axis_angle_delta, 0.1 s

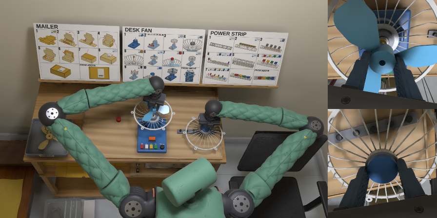R 531 -150 148, 0 0 -100, -2 -100 0, 43. L 600 150 238, 0 0 -100, -26 -96 0, 35. Camera -361 220 1762, 53 -7 -85, -2 -100 7

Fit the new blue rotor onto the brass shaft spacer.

right position: 0.0 0.0 0.0; gripper: 3.3
left position: 0.0 0.0 -1.3; rotation: -0.99 0.08 0.07 0.1; gripper: 2.5
